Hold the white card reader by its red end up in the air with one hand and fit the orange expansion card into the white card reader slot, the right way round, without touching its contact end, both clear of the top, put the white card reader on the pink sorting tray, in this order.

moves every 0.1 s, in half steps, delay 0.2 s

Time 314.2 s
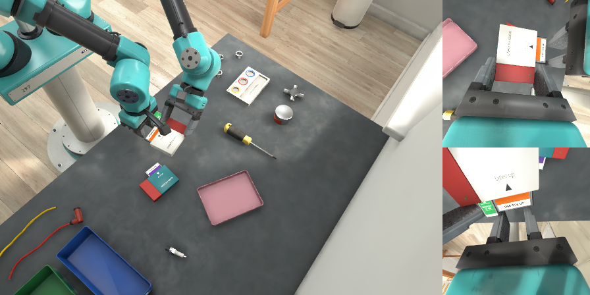C561 R457694369501600499451499413030 L481690368463567436413500550070

R412492527 L554504455498480501500
R414486514 L563508447498472501500
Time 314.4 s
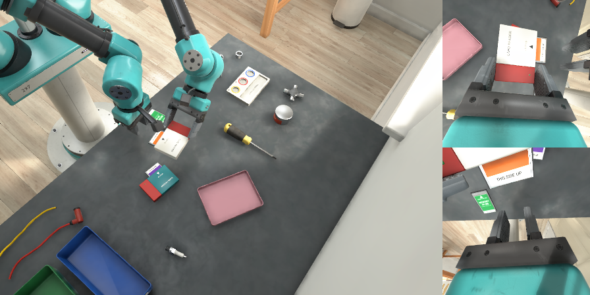C561 R451693372501600499450499413030 L484690366465567435412499547070

R428484500 L569510445499466498500
R447484488 L566514445499462498500
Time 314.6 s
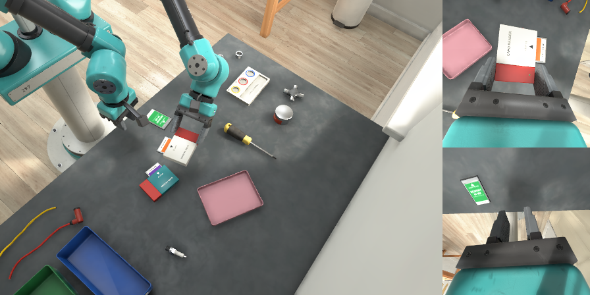C561 R441692374501600498450499413030 L490691361470567432408499539070

R466488485501500502500 L560516453500462500500
R481492490 L555520457500460500500
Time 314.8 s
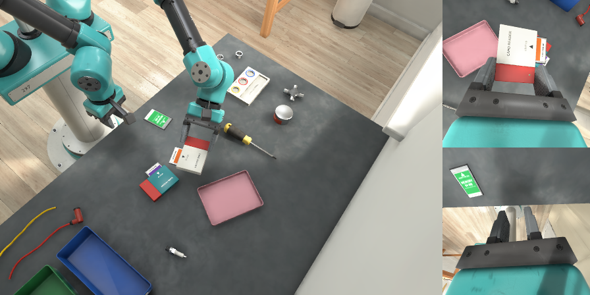C561 R434690374501600499450499413030 L498692355479567429404499527070

L549522462499460498500
R500500500 L545526466499462498500
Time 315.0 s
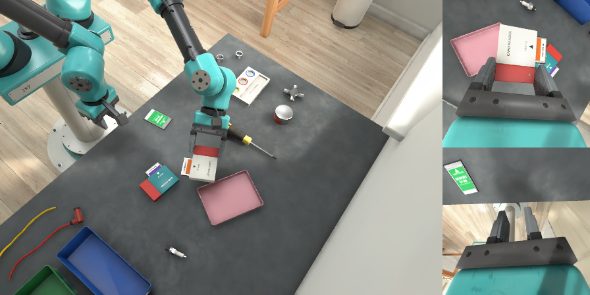C561 R431689372501600499450500413030 L504694350489567427401499513070

L545528469500462500500
L543538467502460499500
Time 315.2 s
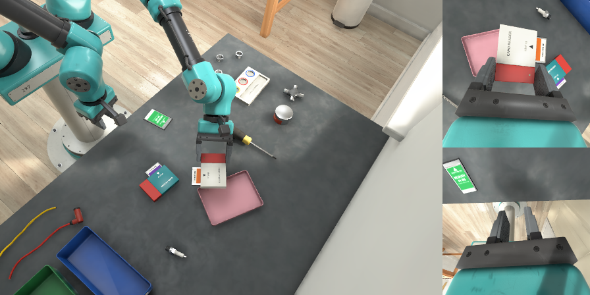C561 R431689372501600499450500413030 L509697346500567426400499499070

L540544470500462497500
L533552474499472498500
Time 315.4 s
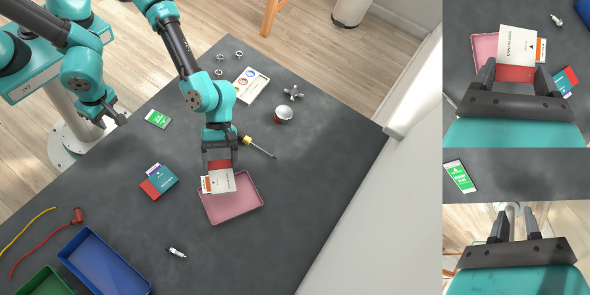C561 R431689372501600499450500413030 L514700343510567427401499485070

L527554479499482498500
L518548487499490498500
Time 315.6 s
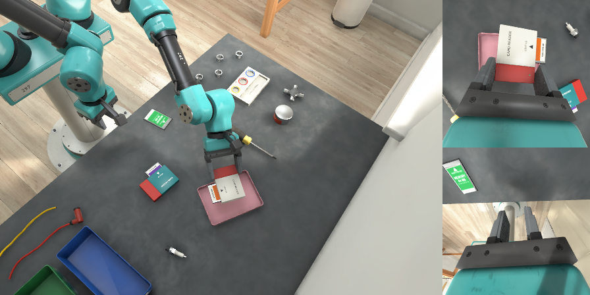C561 R431689372501600499450499413030 L518705339520567429404500472070

L511538491
L505518496
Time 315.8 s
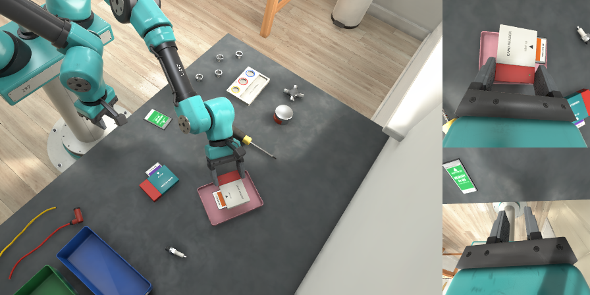C561 R431689372501600499450499413030 L521711337524567430405500467070

L502506499
hold
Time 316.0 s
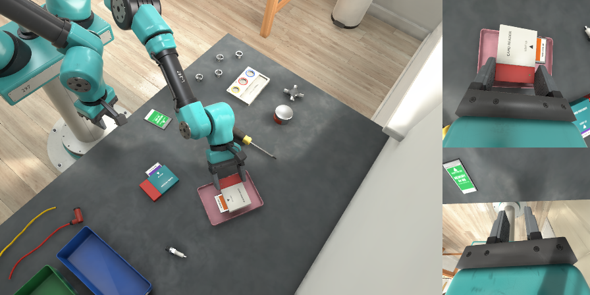C561 R431689372501600499450500413030 L522715337525567430406500466070

hold
hold
hold
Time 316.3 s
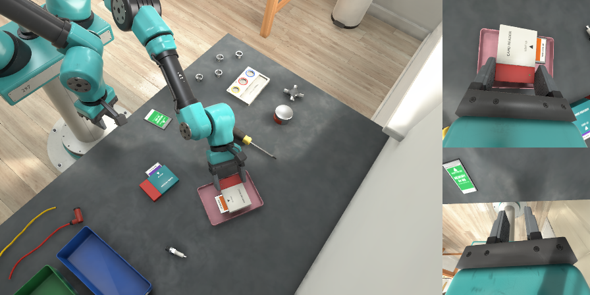C561 R431689372501600499450500413030 L522715337525567430406500466070

hold
L498500501
L496502501498502501500
L496504501497504500500
L496508501497506500500
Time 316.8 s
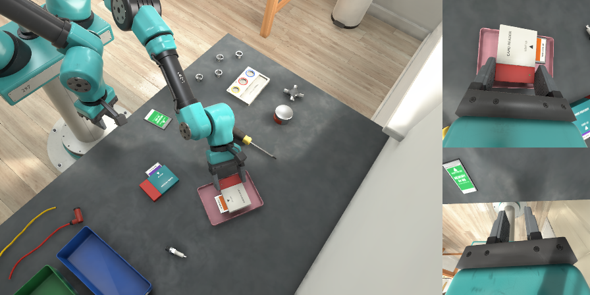C561 R431689372501600499450500413030 L522715337525567430406500467070

L498510501
L498510501497502500500
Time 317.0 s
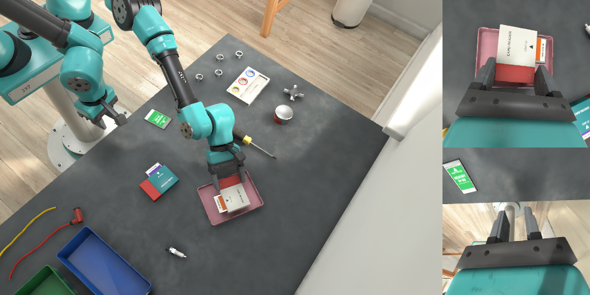C561 R431689372501600499450500413030 L521716337524566429405500468070

L498510501497502500500
L500510500
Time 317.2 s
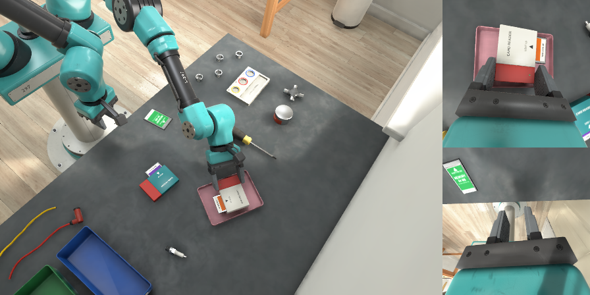C561 R431689372501600499450500413030 L521717337522566428405499470070

L502510499
L500510500
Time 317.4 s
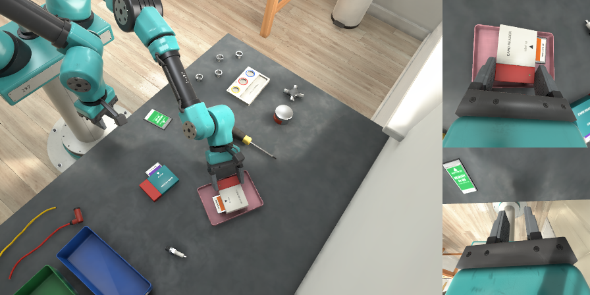C561 R431689372501600499450500413030 L521718337522565427405499470070

L501510502
L500508500
